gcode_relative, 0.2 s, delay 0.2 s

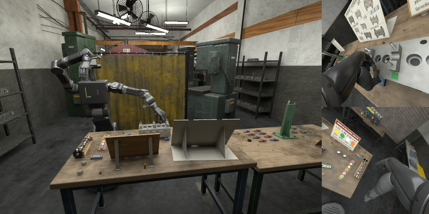R 429 81 501, 0 0 -100, 100 0 0, 96, tips 15 -12 123, 21 106 124, 4 106 125, -13 107 122, -28 104 102. L 501 661 103, -2 12 -99, -77 -64 -7, 1, tips 18 -34 106, 19 -56 108, 6 -45 63, -10 -42 56, -22 -41 51. Base. Camera 1759 484 590, -96 14 -26, 14 99 -1

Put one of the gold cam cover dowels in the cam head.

T2 G91 G1 X0.0 Y0.0 Z-1.8 A0.0 B0.0 C0.0 S0.2
